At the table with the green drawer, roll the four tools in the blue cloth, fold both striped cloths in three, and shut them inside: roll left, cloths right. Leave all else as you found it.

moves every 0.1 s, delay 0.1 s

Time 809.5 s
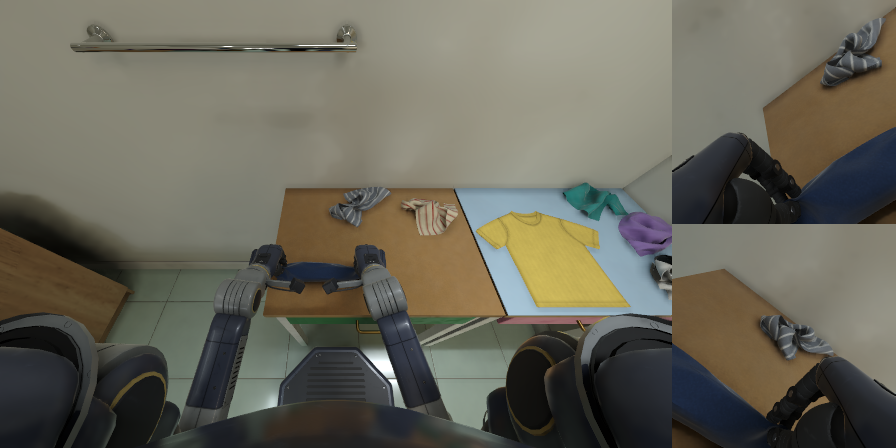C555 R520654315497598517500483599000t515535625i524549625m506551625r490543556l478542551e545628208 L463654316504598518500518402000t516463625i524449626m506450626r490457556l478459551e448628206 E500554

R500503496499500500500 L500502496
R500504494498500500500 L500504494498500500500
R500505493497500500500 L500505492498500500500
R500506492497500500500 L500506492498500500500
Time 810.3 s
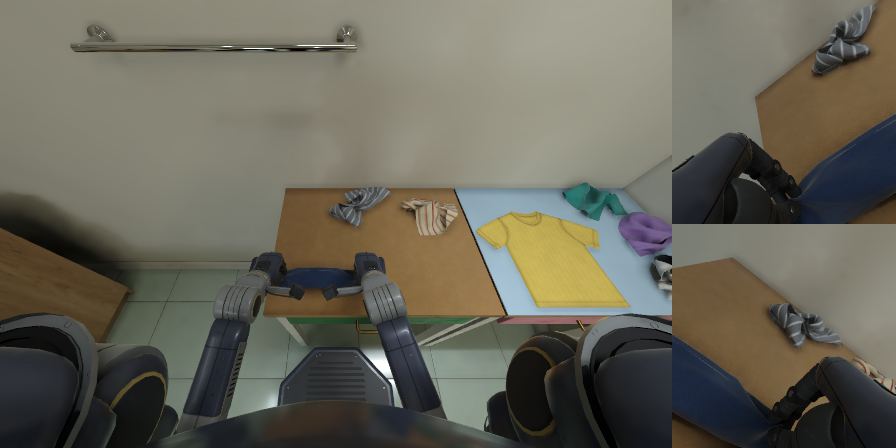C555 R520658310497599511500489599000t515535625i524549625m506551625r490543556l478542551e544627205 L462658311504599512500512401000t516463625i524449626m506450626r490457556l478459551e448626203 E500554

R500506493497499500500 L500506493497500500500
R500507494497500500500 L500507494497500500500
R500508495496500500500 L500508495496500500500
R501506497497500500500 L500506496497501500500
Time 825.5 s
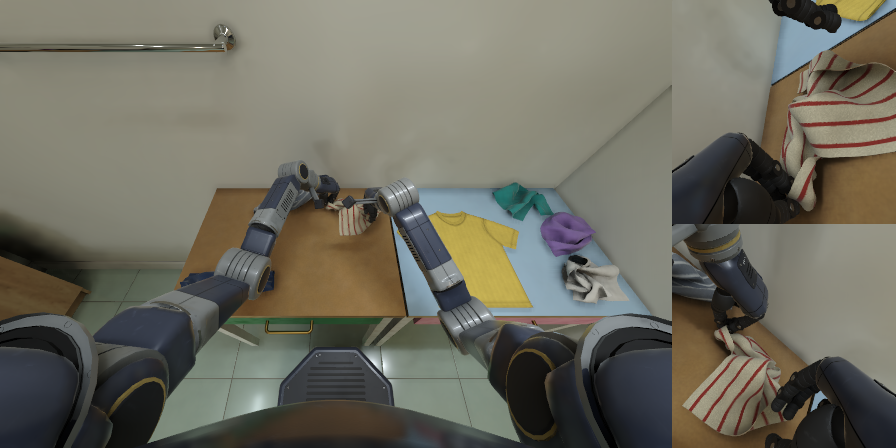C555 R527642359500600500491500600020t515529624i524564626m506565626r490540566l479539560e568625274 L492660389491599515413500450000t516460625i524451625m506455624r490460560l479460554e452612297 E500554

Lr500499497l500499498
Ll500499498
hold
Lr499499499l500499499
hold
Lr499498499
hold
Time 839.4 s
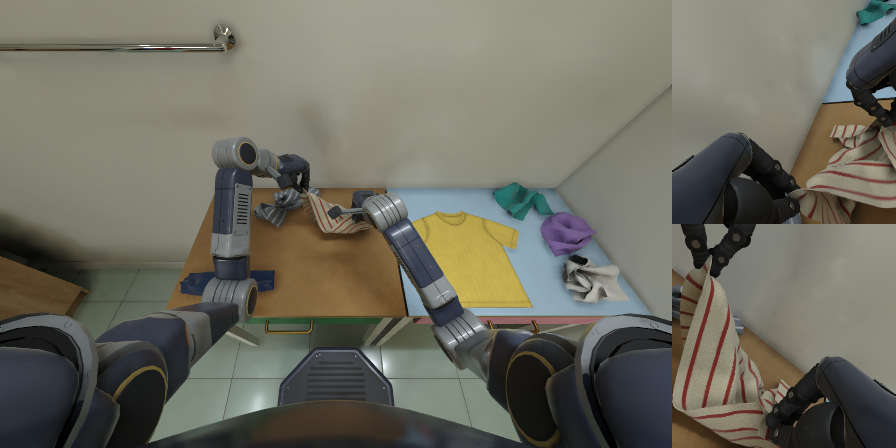C555 R516639355494599511492488599000t515540625i524546624m506551626r490543556l478542551e565628269 L475620368508599510435513425000t516459625i524450626m506456624r490457556l478458551e445621286 E500554

R511479497505498501500 L499486491503494495500
R511479497505498501500e506499498 L499486491503494495500
R509479497505498502500e507499499 L499486491504494495500
R508479498506498502500 L500487492505494496500
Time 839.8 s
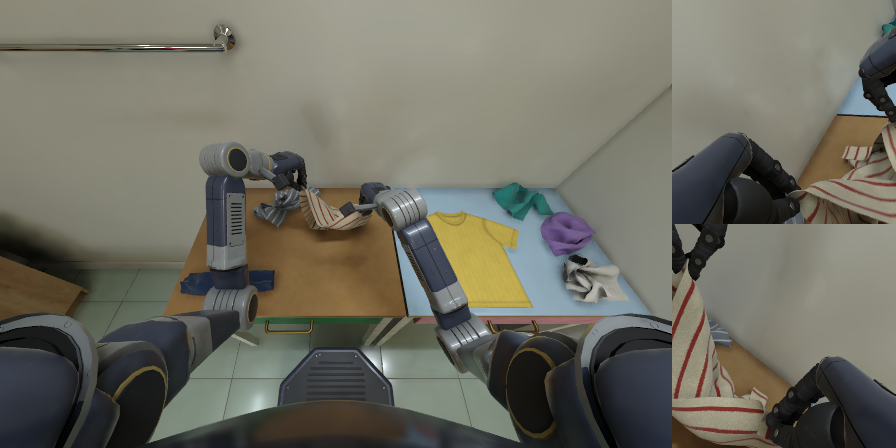C555 R521628355491598519489480597000t515540625i524546624m506551626r490543556l478542551e566628267 L474613364517597516446522419000t516459625i524450626m506456624r490457556l478458551e445623282 E500554

R507478498507498502500 L500487492506493497500
R507477498507499502500 L500487492506493497500
R507478498507499502500 L500487492506494496500
R506478498507498502500 L500487492506494496500
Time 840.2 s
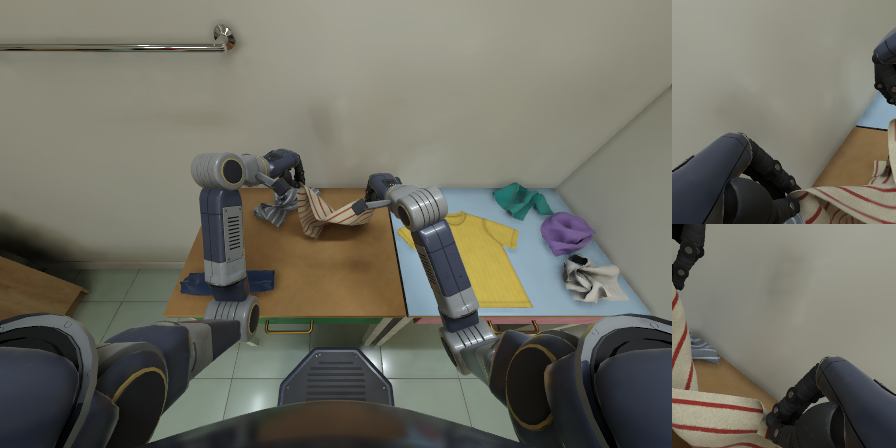C555 R525618354487595528487470595000t515540625i524546624m506551626r490543556l478542551e568629266 L474608361520595526456532416000t516459625i524450626m506456624r490457556l478458551e446626277 E500554

R506478498507498502500 L500487492506494496500
R507478498507499502500 L500486492506494496500
R507478498507499502500t501510497 L499487492505494497500
R506478498507498502500 L500487492505494497500
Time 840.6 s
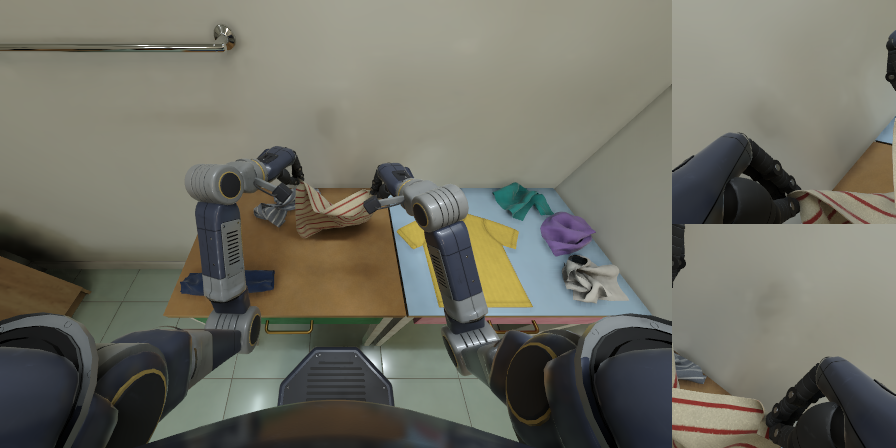C554 R527609354484591538486460590000t515540625i524546624m506551626r490543556l478542551e568629265 L474602359523590537466543416000t517459625i524450626m506456624r490457556l478458551e447628273 E500554

R507478499507498502500 L500487492506493496500
R507478499507498502500m500493497 L500487492506493496500
R506479498507499502500 L500488493506494497500
R506481498507499502500 L500489494505495497500
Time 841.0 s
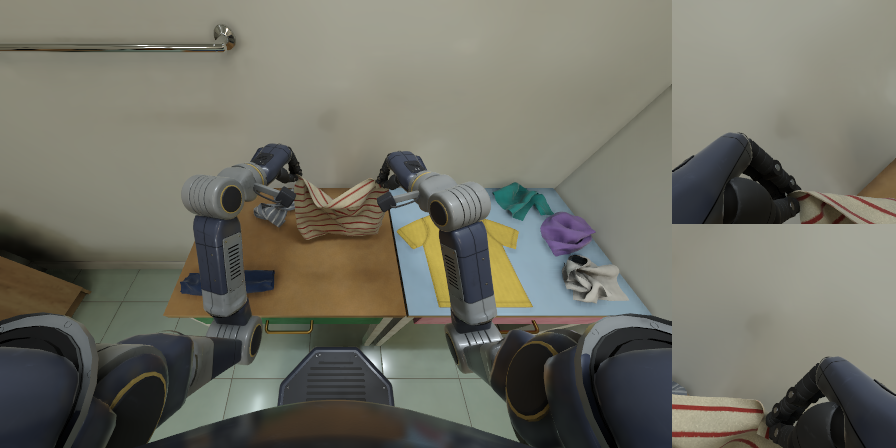C554 R530599355480586547484450585000t515540625i524547625m506551626r490543556l478542551e570628266 L474596356523585547478551417000t517459625i524450626m506456624r490457556l478458551e448630269 E500554

R504486498505499502500i499496499 L500491495504496498500
R502491499503499501500 L500495496502498499500
R501495499 L500498497501499499500
hold
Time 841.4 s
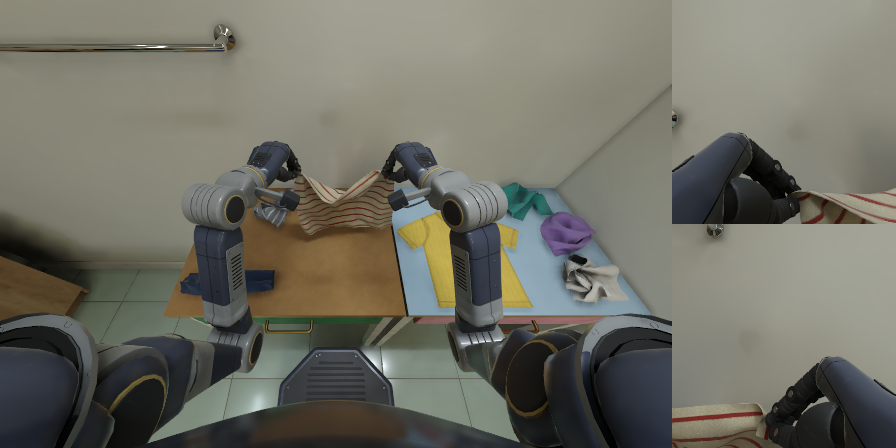C554 R532592355477582553485443581000t515540625i524546624m506551627r490543556l478542551e571628266 L474592354523582553484557419000t517459625i524450626m506456624r490457556l478458551e448630266 E500554

L500499499
hold
hold
hold
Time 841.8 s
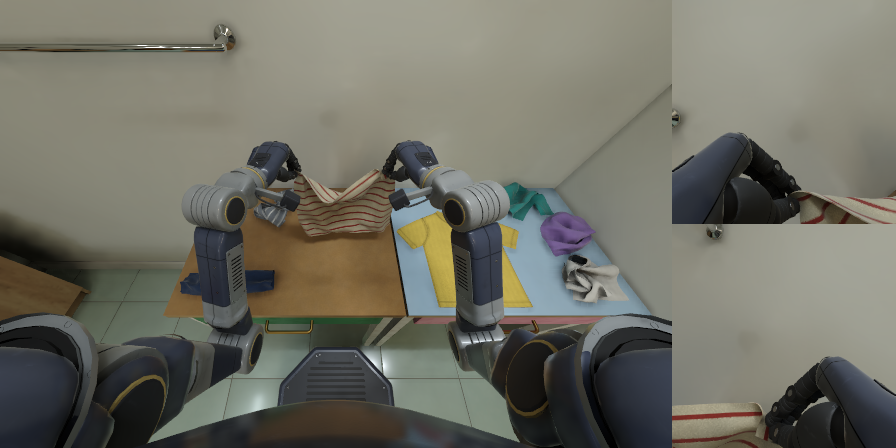C554 R532592355477581553485443581000t515540625i524546624m506551627r490543556l478542551e571628266 L474592354523581553485557419000t517459625i524450626m506456624r490457556l478458551e448630266 E500554

hold
hold
hold
hold
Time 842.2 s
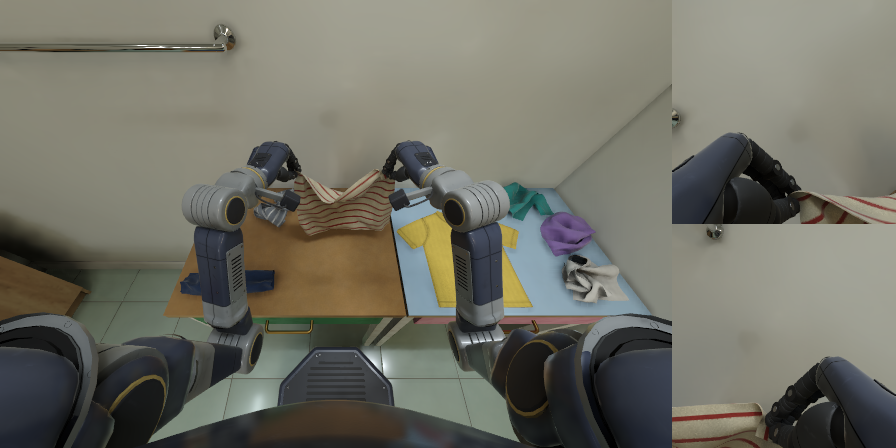C554 R532592355477581553485443581000t515540625i524546624m506551627r490543556l478542551e571628266 L474592354523581553485557419000t517459625i524450626m506456624r490457556l478458551e448630266 E500554

hold
hold
hold
hold
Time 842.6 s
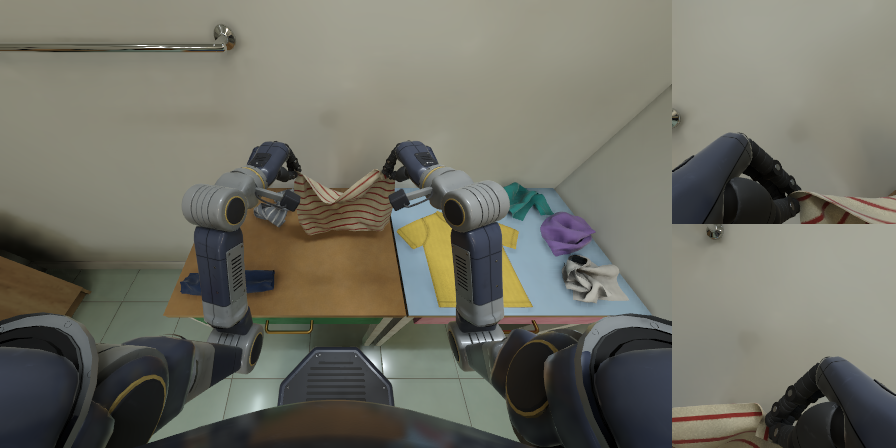C554 R532592355477581553485443581000t515540625i524546624m506551627r490543556l478542551e571628266 L474592354523581553485557419000t517459625i524450626m506456624r490457556l478458551e448630266 E500554

hold
hold
hold
hold
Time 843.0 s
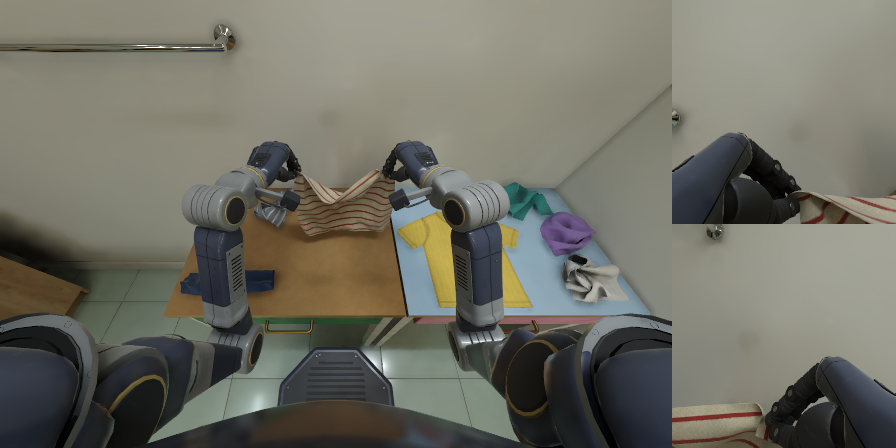C554 R532592355477581553485443581000t515540625i524546624m506551627r490543556l478542551e571628266 L474592354523581553485557419000t517459625i524450626m506456624r490457556l478458551e448630266 E500554

hold
hold
hold
hold
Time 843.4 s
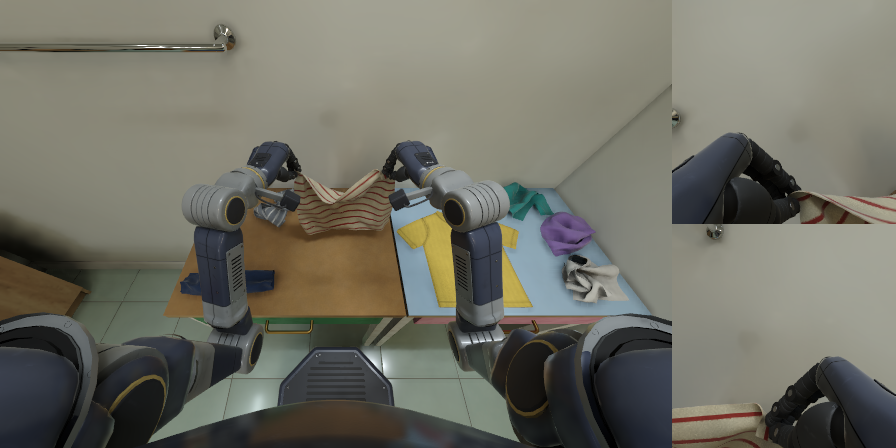C554 R532592355477581553485443581000t515540625i524546624m506551627r490543556l478542551e571628266 L474592354523581553485557419000t517459625i524450626m506456624r490457556l478458551e448630266 E500554

hold
hold
hold
R500499499 L498499499
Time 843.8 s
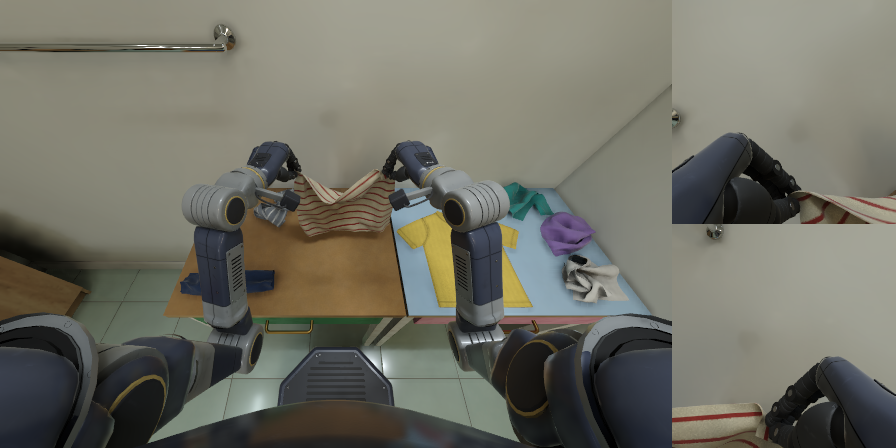C554 R532592355477581553485443581000t515540625i524546624m506551627r490543556l478542551e571628266 L474592354523581553485557419000t517459625i524450626m506456624r490457556l478458551e448630266 E500554

R501499500500501500500 L496499500500499500500
R503498501500502500500 L494498501
R504498501 L493498502500498500500
R504498502500502500500 L492498502
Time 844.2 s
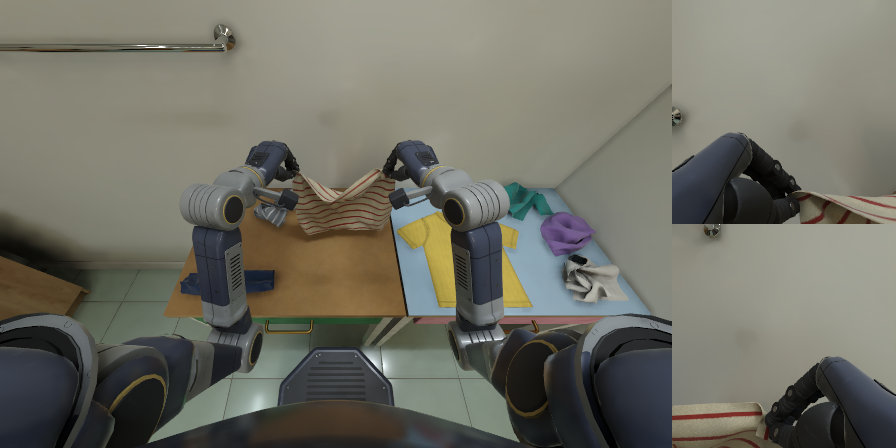C554 R533592355477582553486443581000t515540625i524546624m506551627r490543556l478542551e571628266 L473592355523581553485557419000t517459625i524450626m506456624r490457556l478458551e448630266 E500554

R504498502 L492498502500498500500
R503498502500502500500 L492498502
R504498501 L493498501500498500500
R503498501500501500500 L494498501
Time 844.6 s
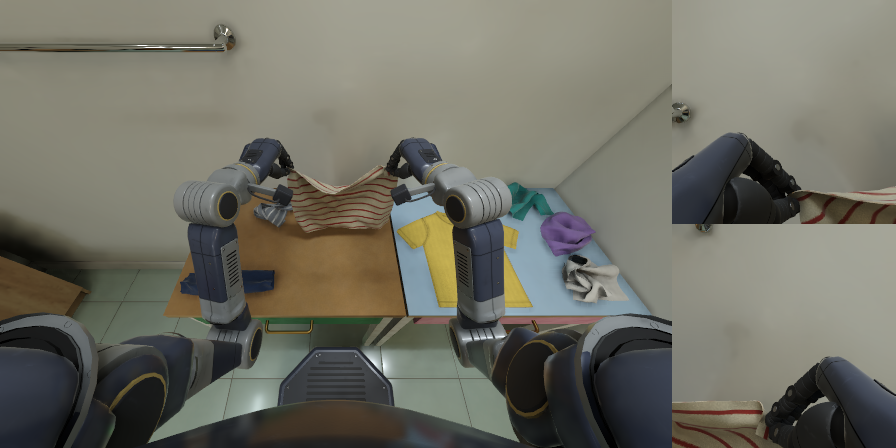C554 R535591356479582554488443581000t515540625i524546624m506551627r490543556l478542551e572627268 L469591356521582554488557419000t517459625i524450626m506456624r490457556l478458551e448630268 E500554

L496499500
hold
R500499499
L500499499
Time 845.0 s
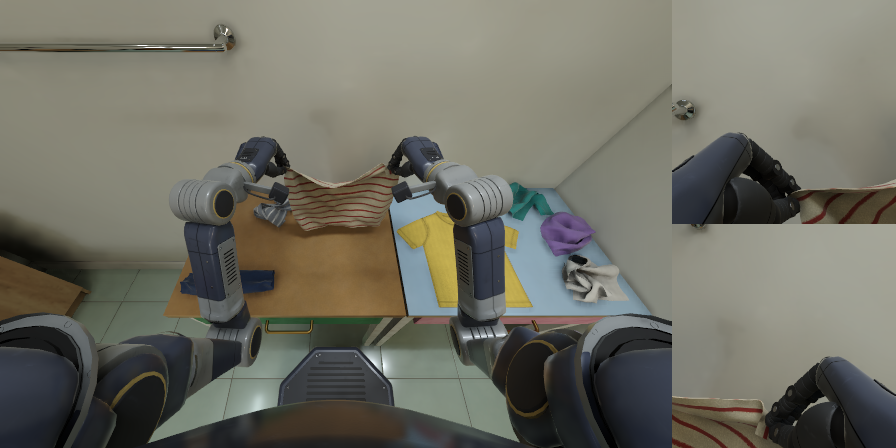C554 R536591357479582554489443582000t515540625i524546624m506551627r490543556l478542551e572627268 L468591357520582554489557418000t517459625i524450626m506456624r490457556l478458551e448630268 E500554

hold
hold
hold
hold
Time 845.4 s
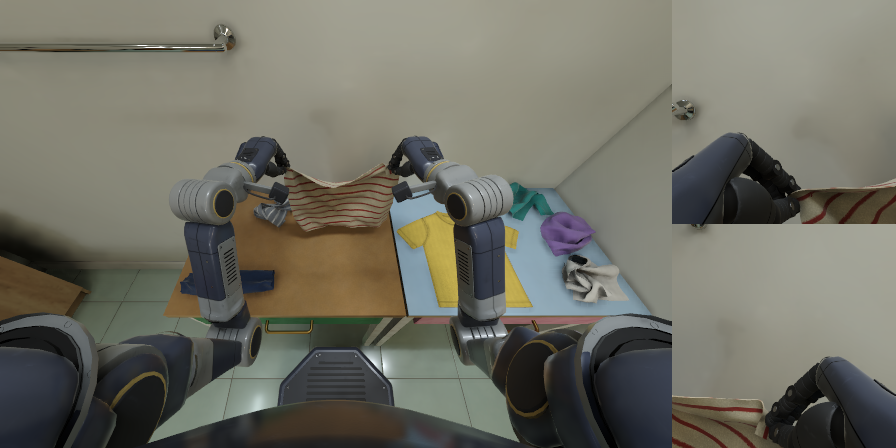C554 R536591357479582554489443582000t514541624i524547624m506549626r490543556l478542551e572627268 L468591357520582554489557418000t517459625i524450626m506456624r490457556l478458551e448630268 E500554

Rt501509497
hold
Rt501502499i499503500m500501499r500500501l501500501
Rr500499504l501499503
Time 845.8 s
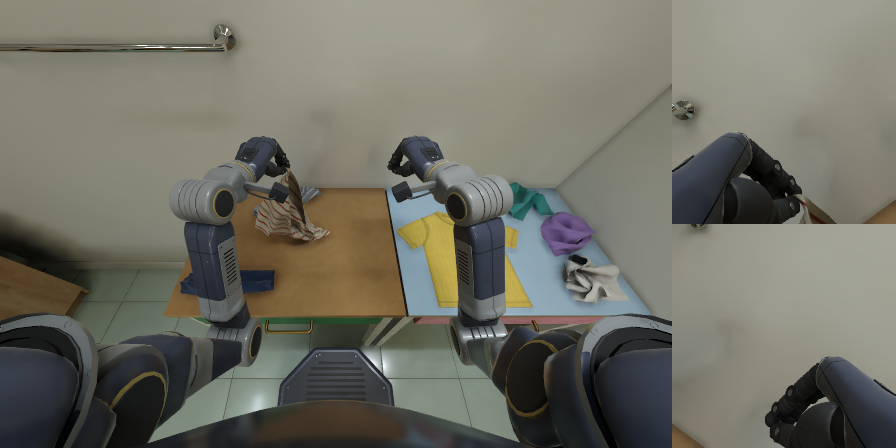C554 R536591357479582554489443582000t514541624i524547624m506549626r490543556l478542551e572627268 L468591357520582554489557418000t517459625i524450626m506456624r490457556l478458551e448630268 E500554

Rt501507498i498500500m500498498r500499505l501498504
Rt501505499i499499500m500498499r500500502l500499501
Rl500500501
hold
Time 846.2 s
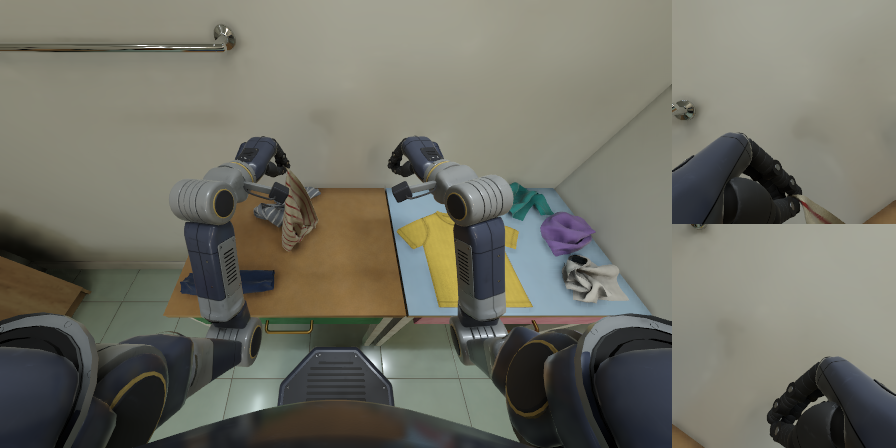C554 R536591357479582554489443582000t515542624i523550625m506550625r490542560l479540555e572627268 L468591357520582554489557418000t517459625i524450626m506456624r490457556l478458551e448630268 E500554

Rr500499501
Rt501503499
hold
hold
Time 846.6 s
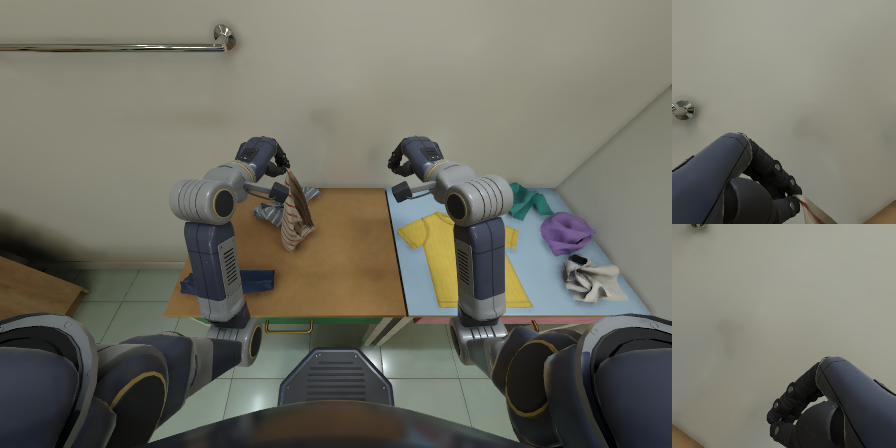C554 R536591357479582554489443582000t515542624i523550625m507551626r490541561l478541555e572627268 L468591357520582554489557418000t517459625i524450626m506456624r490457556l478458551e448630268 E500554

hold
Rl501499500
Rt501504499
hold
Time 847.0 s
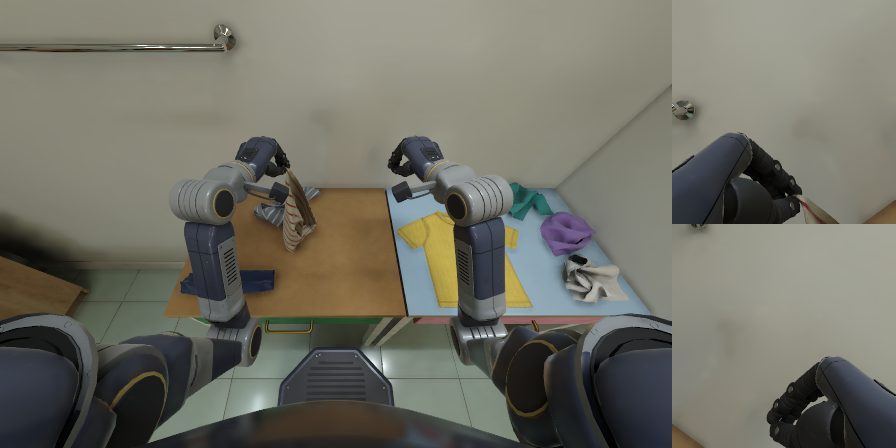C554 R536591357479582554489443582000t515542624i523550625m507550625r490541561l478540555e572627268 L468591357520582554489557418000t517459625i524450626m506456624r490457556l478458551e448630268 E500554

hold
R499504498
R497509498498499499500t500500499i500501500m500501499r500500501l500500501
R493516497495498499500t500493500i501508501m500509500r500500502l500500502e501501496
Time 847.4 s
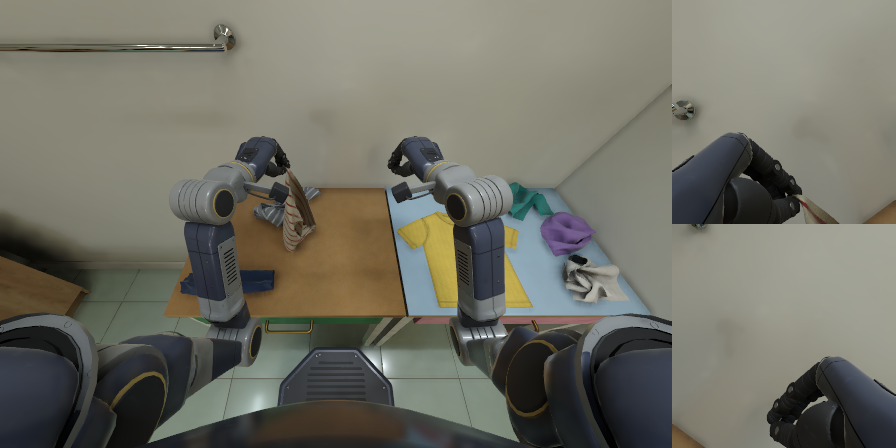C554 R536591357479582554489443582000t515542624i523550625m507551625r490541561l479540555e571627267 L468591357520582554489557418000t517459625i524450626m506456624r490457556l478458551e448630268 E500554

R490523496494497498500t500487500i500512500m500514500r500501503l500499503
R490527496493496498500t500487500i500516500m500513500r500501503
R489529496492496498500t500491500i500510499r500500502l500500502
R488530495492496498500i500505500
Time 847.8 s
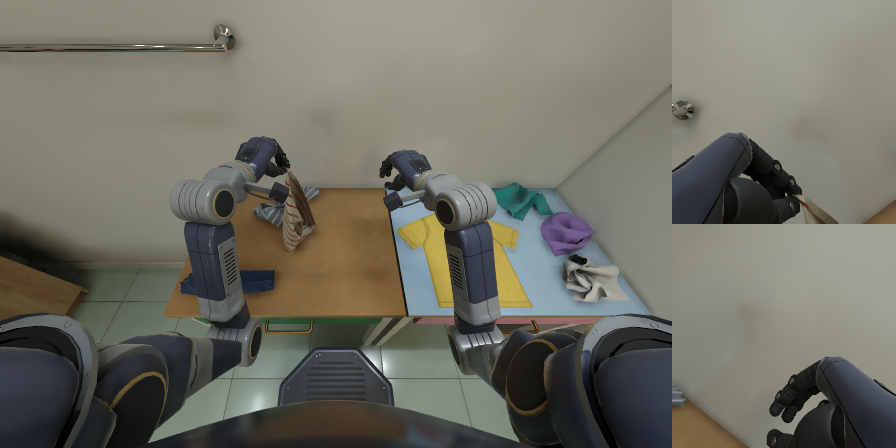C554 R532601355479587545484451586016t515531624i524562625m507563625r490541564l479539558e570629264 L468591357520582554489557419000t517459625i524450626m506456624r490457556l478458551e448630268 E500554

R488530495492496498500r500499501l500500501
R489529496492496499500r500499501
R489530496492496498500
R488530496492496498500r500500501
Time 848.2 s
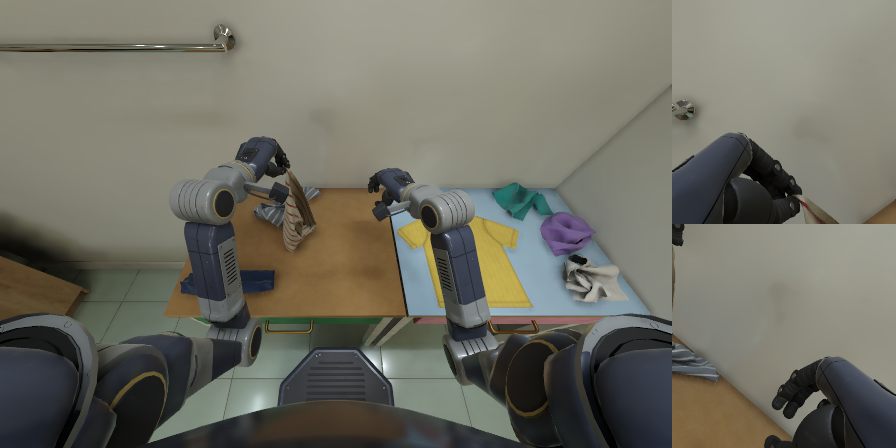C554 R527615353479592533477463590024t515527624i524567625m507566625r490540565l478539559e568630261 L468591357520582554489557418000t517459625i524450626m506456624r490457556l478458551e448630268 E500554

R488529495492496498500
R489529496492496498500
R489529496493496498500
R489528496493496499500
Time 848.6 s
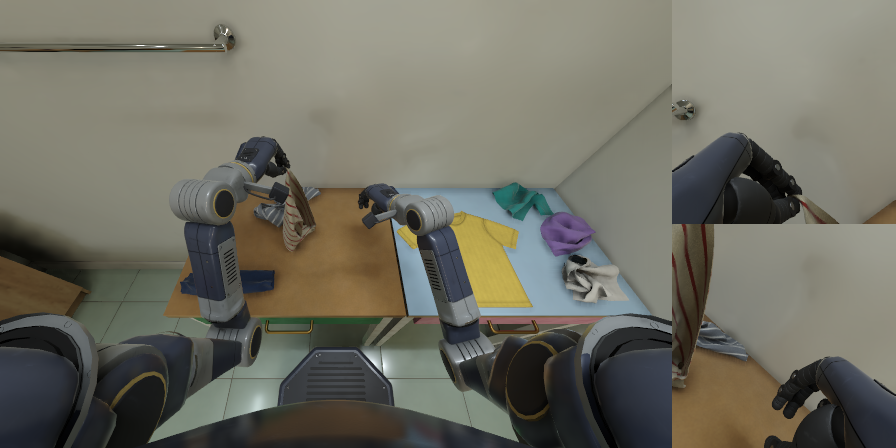C554 R522629352481596520470475592024t515527624i524567625m507566625r490540566l478539559e566631259 L468591357520582554489557418000t517459625i524450626m506456624r490457556l478458551e448630268 E500554

R490526496493497499500
R493519497495498499500
R496511497497499499500
R498505498
